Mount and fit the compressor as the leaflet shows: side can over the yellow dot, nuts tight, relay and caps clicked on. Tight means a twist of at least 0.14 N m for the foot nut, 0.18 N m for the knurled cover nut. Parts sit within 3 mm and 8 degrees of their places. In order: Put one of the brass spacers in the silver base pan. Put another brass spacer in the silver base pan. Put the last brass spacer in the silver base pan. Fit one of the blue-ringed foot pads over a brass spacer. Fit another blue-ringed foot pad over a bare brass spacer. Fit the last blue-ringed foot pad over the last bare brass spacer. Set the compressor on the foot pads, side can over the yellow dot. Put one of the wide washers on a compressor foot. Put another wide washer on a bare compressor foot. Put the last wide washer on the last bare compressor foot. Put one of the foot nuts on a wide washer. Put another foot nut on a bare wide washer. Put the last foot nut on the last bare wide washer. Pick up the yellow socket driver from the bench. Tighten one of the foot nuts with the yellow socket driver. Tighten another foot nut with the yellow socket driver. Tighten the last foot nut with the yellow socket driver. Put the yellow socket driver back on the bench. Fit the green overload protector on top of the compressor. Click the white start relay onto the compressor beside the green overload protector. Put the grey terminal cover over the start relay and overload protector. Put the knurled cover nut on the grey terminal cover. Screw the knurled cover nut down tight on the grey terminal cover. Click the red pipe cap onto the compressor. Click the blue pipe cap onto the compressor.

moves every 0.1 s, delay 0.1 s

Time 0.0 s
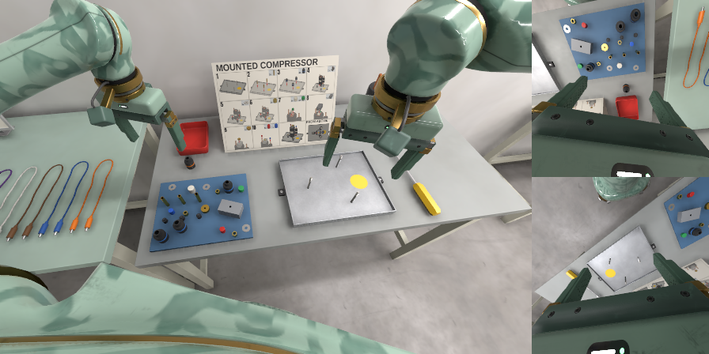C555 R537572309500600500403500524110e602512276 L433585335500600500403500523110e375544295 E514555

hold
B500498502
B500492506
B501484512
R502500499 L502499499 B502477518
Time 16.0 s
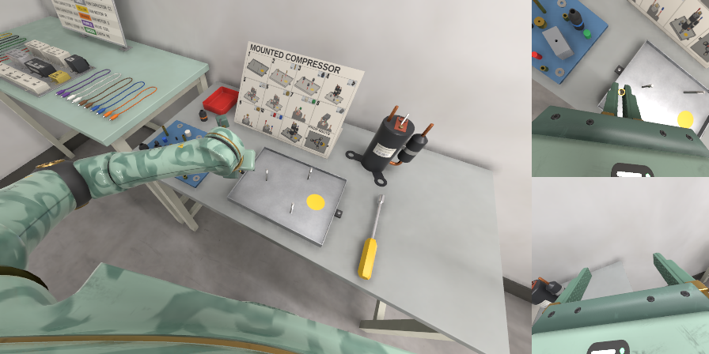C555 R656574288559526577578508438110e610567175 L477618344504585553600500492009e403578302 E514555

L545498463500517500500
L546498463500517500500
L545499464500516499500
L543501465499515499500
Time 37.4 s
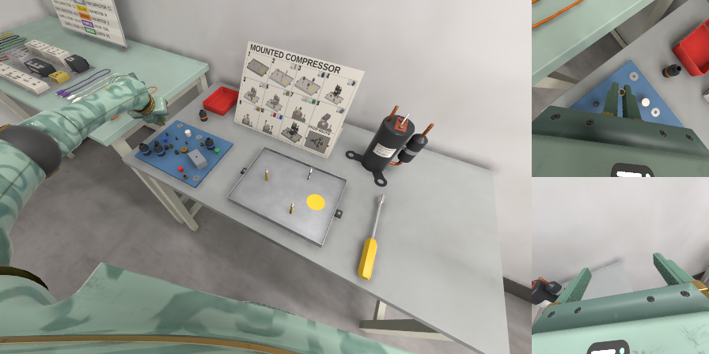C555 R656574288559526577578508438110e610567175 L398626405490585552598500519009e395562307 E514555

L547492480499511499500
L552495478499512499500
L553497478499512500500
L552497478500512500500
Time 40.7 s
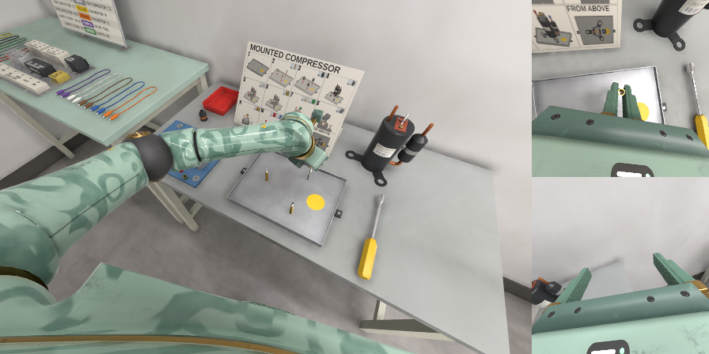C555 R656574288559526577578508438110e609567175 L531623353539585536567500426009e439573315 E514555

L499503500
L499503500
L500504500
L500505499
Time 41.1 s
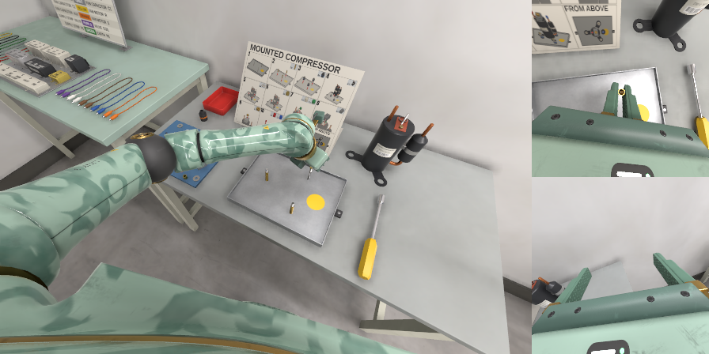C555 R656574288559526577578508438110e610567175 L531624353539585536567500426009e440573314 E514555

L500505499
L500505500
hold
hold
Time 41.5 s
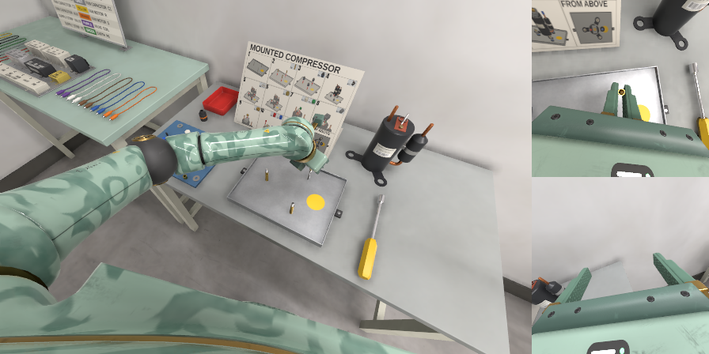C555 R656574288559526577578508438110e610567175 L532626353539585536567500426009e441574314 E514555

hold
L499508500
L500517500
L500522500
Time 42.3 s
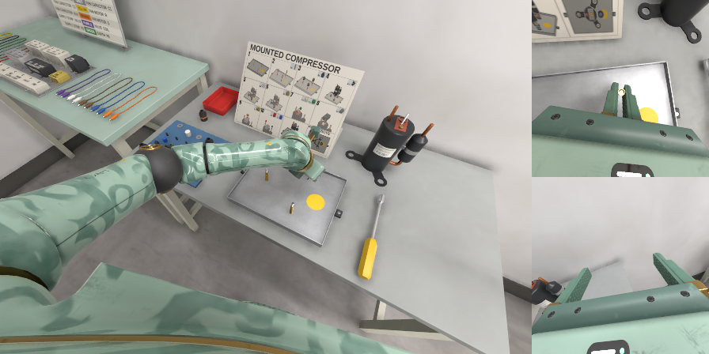C555 R656574288559526577578508438110e610567175 L532636353539585536567500426009e443578311 E514555

hold
hold
L500499500500500500517
hold
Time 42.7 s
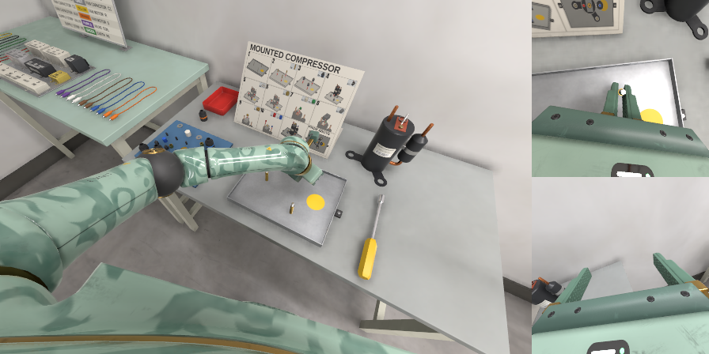C555 R656574288559526577578508438110e610567175 L531640353539585536567500426009e443579310 E514555

hold
hold
L500498499
L500488499
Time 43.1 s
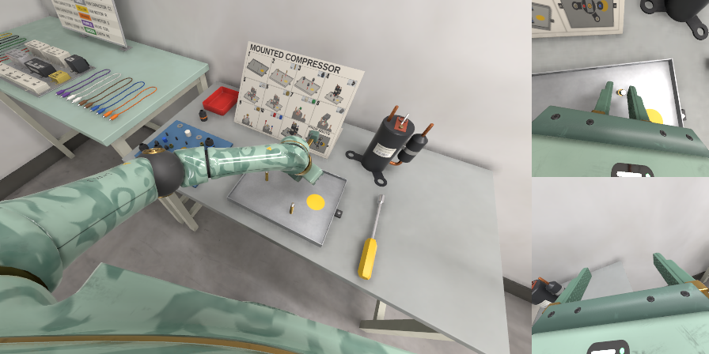C555 R656574288559526577578508438110e610567175 L532640353539585536567500426026e443579310 E514555

L499476500
L499470500
L497470501500499500500
L487474506500494500500
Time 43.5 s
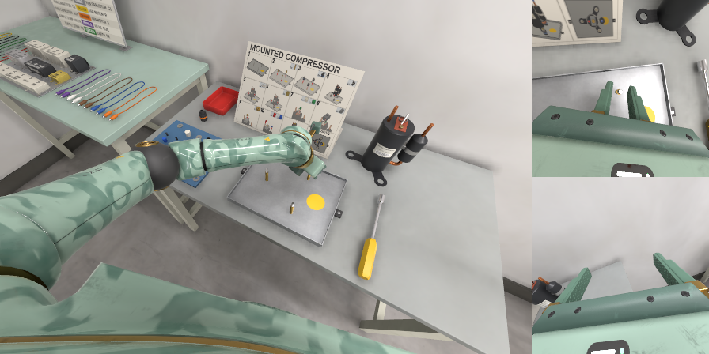C555 R656574288559526577578508438110e610567175 L531631353540585536567500426026e441576312 E514555

L475480511500489500522
L465488515500485500500
L460494518499482500500
L458498518499481500500
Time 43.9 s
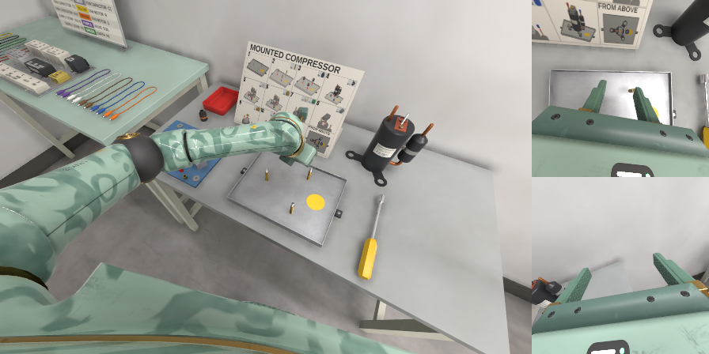C555 R656574288559526577578508438110e610567175 L520623358533584542579500439048e434573314 E514555

L458500518500482500500
L457501518500482501500
L458500518500481501500
L458501517500481500500
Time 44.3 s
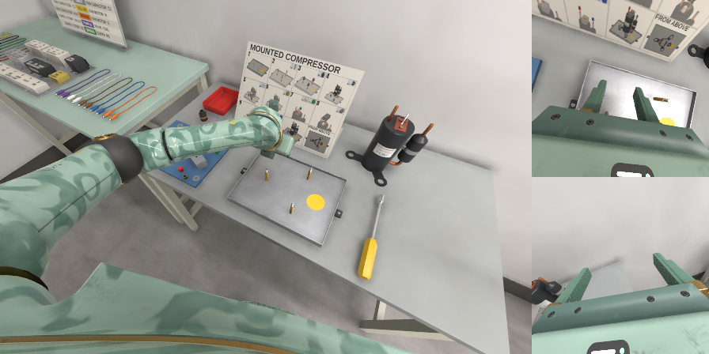C555 R656574288559526577578508438110e610567175 L502623366520585549593500462048e424573314 E514555

L458502517500482500500
L457501517500482500500
L457501517500481500500
L458502517500481501500
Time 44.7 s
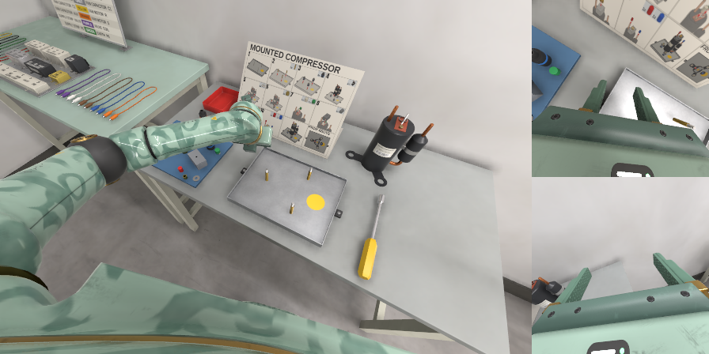C555 R656574288559526577578508438110e610567175 L484624373507585553599499488048e417572312 E514555

L458502517500481501500
L458501516500482500500
L457501516500482500500
L458501516500481500500
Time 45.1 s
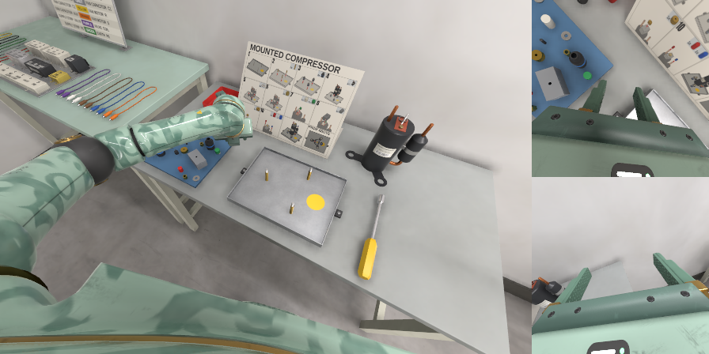C555 R656574288559526577578508438110e610567175 L467624380492585552599499515048e412571311 E514555

L457501516500481500500
L458501516500482500500
L459503515500482501500
L465508512500485501500
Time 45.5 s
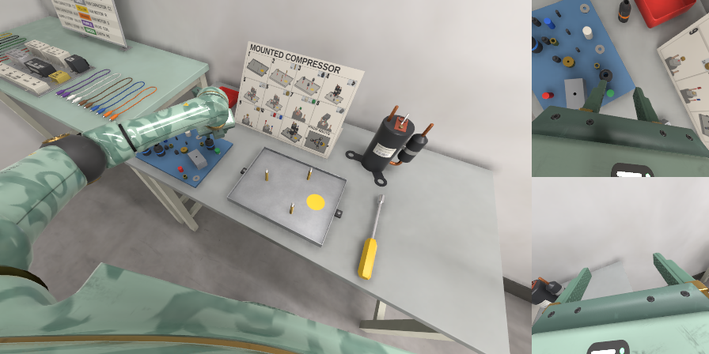C555 R656574288559526577578508438110e610567175 L451625386481585549593499538048e409570311 E514555

L475511509500489500500
L486508505500494500500
hold
hold
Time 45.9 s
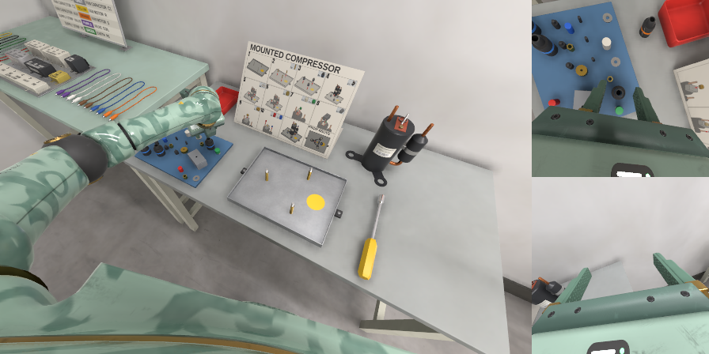C555 R656574288559526577578508438110e610567175 L440629390472585544585500553048e409570311 E514555

hold
hold
L502512499501500500494
L503524499
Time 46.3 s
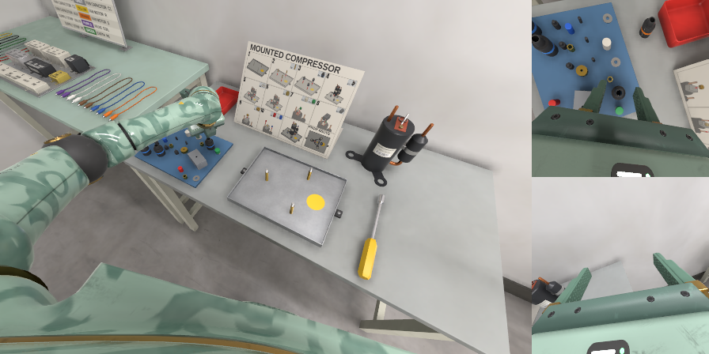C555 R656574288559526577578508438110e610567175 L440629390472585545585500553044e409570311 E514555

L503530499
L501528500
L500521500
L499513500
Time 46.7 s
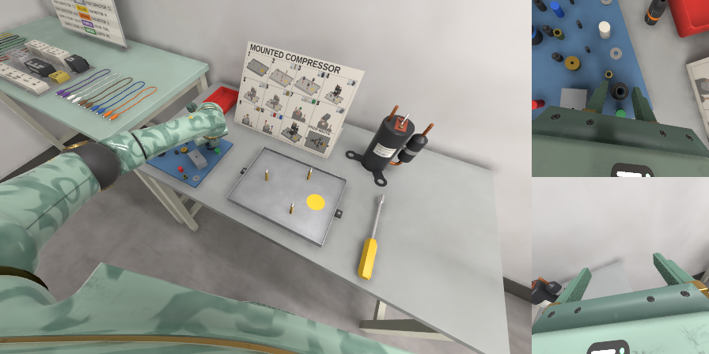C555 R656574288559526577578508438110e610567175 L441640390472585545585500553042e413574310 E514555

hold
hold
hold
hold
L500500500500500500460
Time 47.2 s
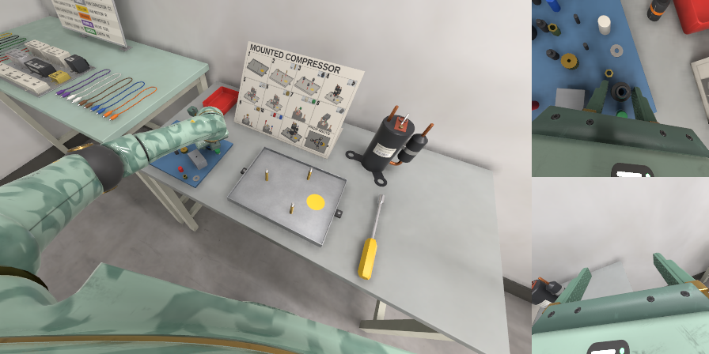C555 R656574288559526577578508438110e610567175 L440643390472585545585500553042e415575310 E514555

L500500500500500500460
L500500500500500500469
hold
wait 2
L500492500
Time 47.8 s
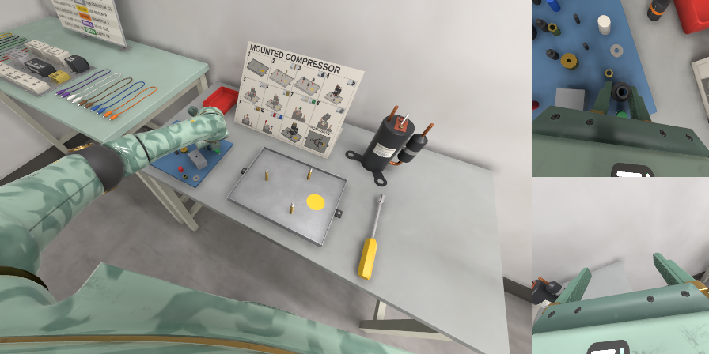C555 R656574288559526577578508438110e610567175 L441643390472585545585500553030e415575310 E514555

L500479499
L500469499
L500468499
L500475500
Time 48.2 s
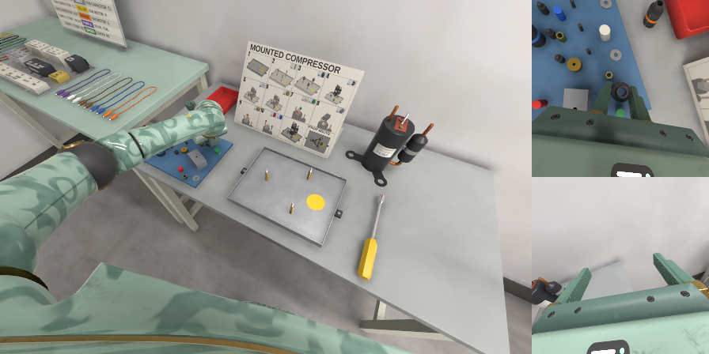C555 R656574288559526577578508438110e610567175 L441636390472585545585500553030e412573310 E514555

L500488500
hold
hold
L511492495500504500500
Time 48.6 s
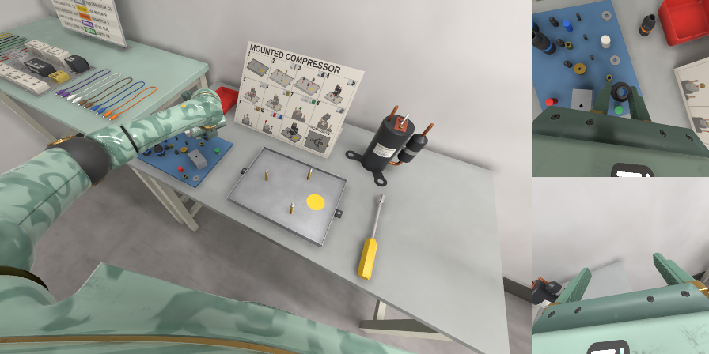C555 R656574288559526577578508438110e610567175 L441630390472585545585500553030e410571311 E514555

L523486489500508500500
L536487482500513500500
L545492477500516500500
L550495475500518501500
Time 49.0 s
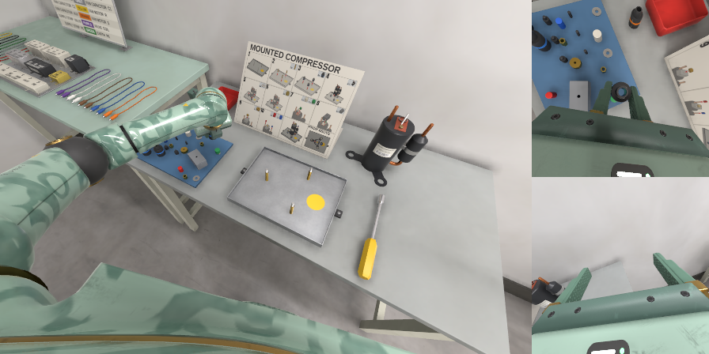C555 R656574288559526577578508438110e610567175 L449626386477585548590499544030e410571310 E514555

L551497475500518501500
L551497475499518500500
L551497474499518499500
L551496475500518500500e517502504
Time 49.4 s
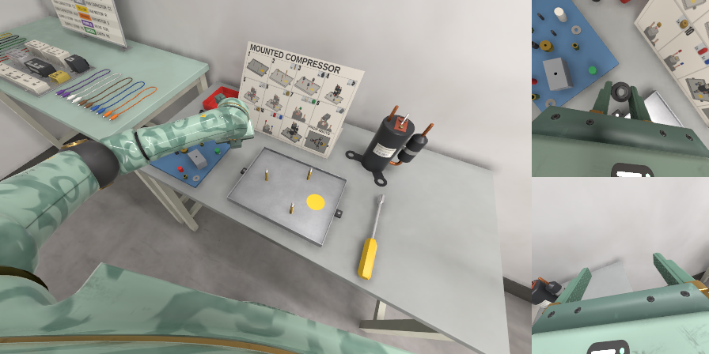C555 R656574288559526577578508438110e610567175 L471624375489585552598501519030e414574311 E514555

L551496475500518500500
L551496474500518500500
L551496474500518500500
L551496474500518500500
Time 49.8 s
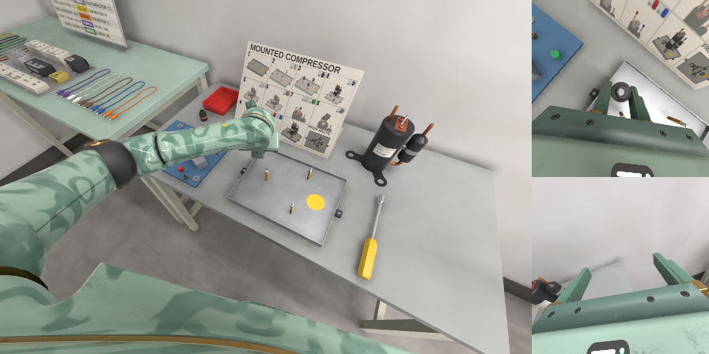C555 R656574288559526577578508438110e610567175 L492623365503585553600501493030e422575312 E514555

L551496474499518499500
L550498474499518499500
L547500475500517500500
L538505480500514500500
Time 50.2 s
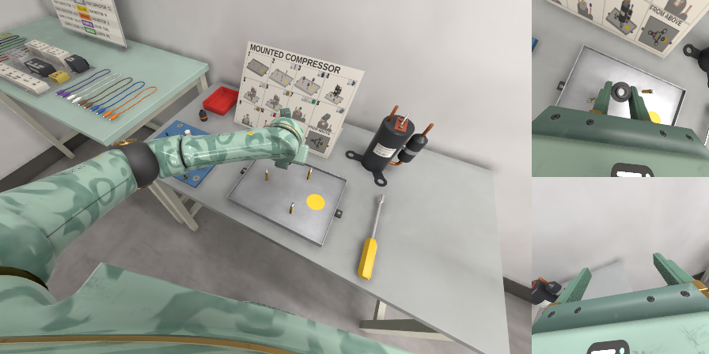C555 R656574288559526577578508438110e610567175 L514622354517585550595500467030e433576313 E514555

L527509486500510500500
L514507493
hold
L500499499500500499500
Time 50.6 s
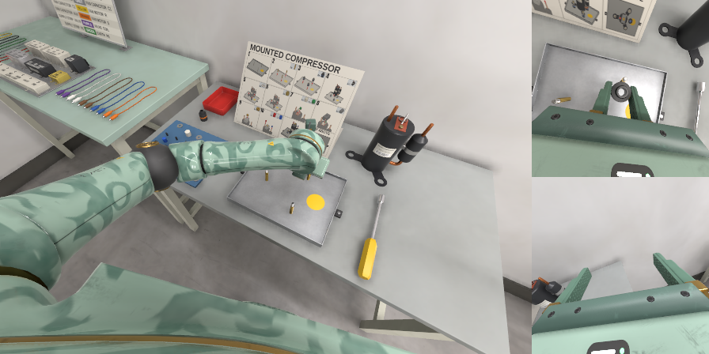C555 R656574288559526577578508438110e610567175 L526625348524585547589501454030e441577312 E514555

hold
L500500501
L504501506
L509501510
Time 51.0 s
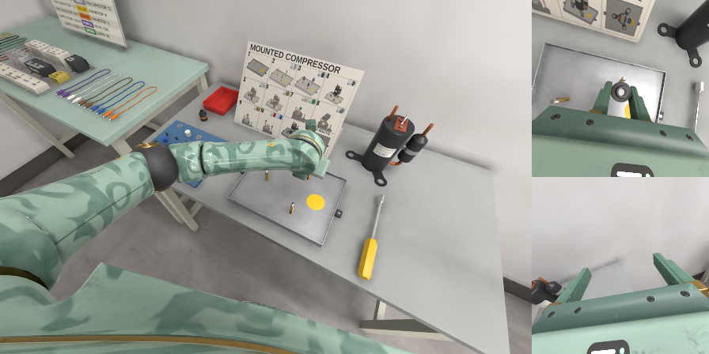C555 R656574288559526577578508438110e610567175 L526625348524585547589500454030e441577312 E514555

L511501513
L511501512
L506501508
L502502502
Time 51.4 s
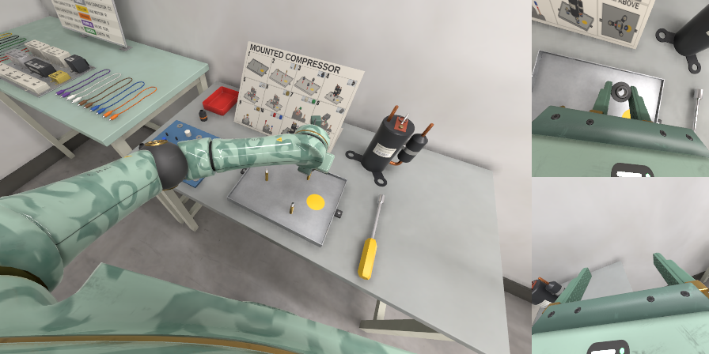C555 R656574288559526577578508438110e610567175 L530625353524585547589500454030e446575312 E514555

L500502500
L500503499
L500505499
L499507500
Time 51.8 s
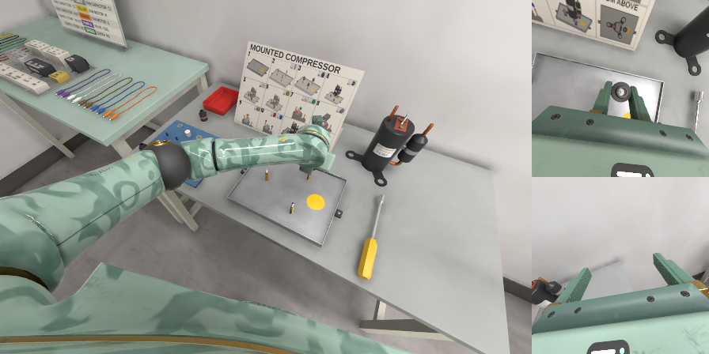C555 R656574288559526577578508438110e610567175 L531626354524585547589500454030e447575312 E514555

L499508500
L500509500
L500510500
L500509500
